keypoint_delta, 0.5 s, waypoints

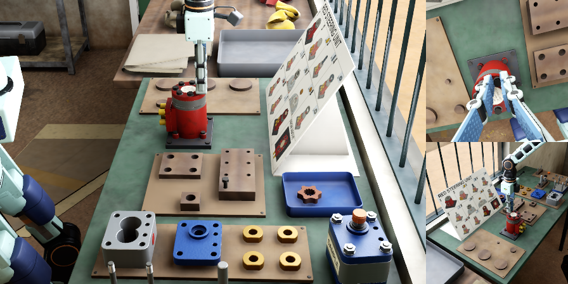R -39 558 1142, -1 100 1, -2 1 -100, 13. Base. Camera 1527, -1 53 85, 100 2 0

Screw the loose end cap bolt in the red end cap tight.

R501500497515500492491500508 B500500500
